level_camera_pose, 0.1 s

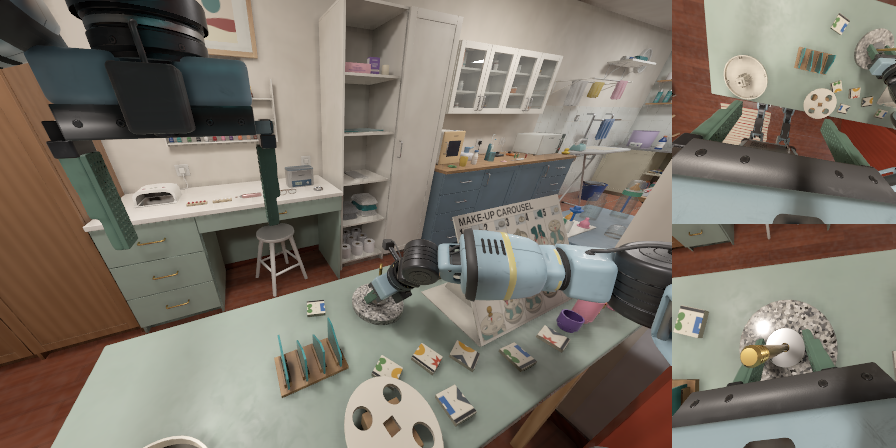R 113 445 466, -28 85 45, 85 0 53, 50. L -121 88 186, 0 100 0, 93 0 37, 110. Base. Camera 478, 0 44 90, 100 0 0
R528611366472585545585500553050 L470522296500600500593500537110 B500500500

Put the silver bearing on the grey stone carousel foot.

R528612366472585545585500553041 L470522297
